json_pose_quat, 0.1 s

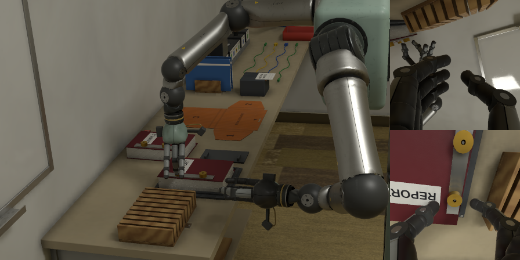R 574 -25 88, -1 5 -100, -20 98 5, 44, tips 0 -32 145, 23 103 129, 0 29 147, -23 103 129. L 357 201 138, 98 -18 -7, 19 91 37, 15, tips 0 18 144, 23 -15 146, 0 -15 146, -23 -15 146. Base. Camera -30 1720 956, 27 -89 -38, -96 -27 -6
{"right": {"position": [0.574, -0.025, 0.088], "rotation": [0.001, 0.102, -0.994, -0.025], "gripper": 0.044, "thumb": [0.000, -0.032, 0.145], "index": [0.023, 0.103, 0.129], "middle": [0.000, 0.029, 0.147], "ring": [-0.023, 0.103, 0.129]}, "left": {"position": [0.357, 0.201, 0.138], "rotation": [0.680, 0.202, 0.702, 0.066], "gripper": 0.015, "thumb": [0.000, 0.018, 0.144], "index": [0.023, -0.015, 0.146], "middle": [0.000, -0.015, 0.146], "ring": [-0.023, -0.015, 0.146]}, "base": [0.000, 0.000, 0.000]}

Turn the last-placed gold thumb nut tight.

{"right": {"position": [0.574, -0.026, 0.084], "rotation": [0.005, 0.154, -0.988, -0.029], "gripper": 0.035, "thumb": [0.000, -0.026, 0.145], "index": [0.023, 0.103, 0.130], "middle": [0.000, 0.024, 0.147]}, "left": {"position": [0.357, 0.200, 0.138], "index": [0.023, -0.016, 0.146], "ring": [-0.023, -0.016, 0.146]}}
